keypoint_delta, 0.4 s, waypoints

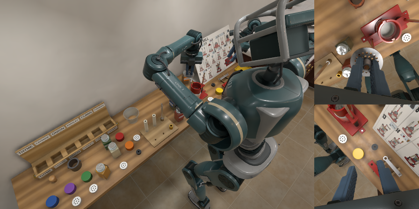R 425 654 926, -34 94 -6, -16 0 99, 37. L 154 647 789, -1 100 -1, 100 1 -9, 14. Base. Camera 905, -3 76 65, 100 4 0

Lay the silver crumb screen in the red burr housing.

R500500500500500500500500500 L561550541497499505507500503 B500500500
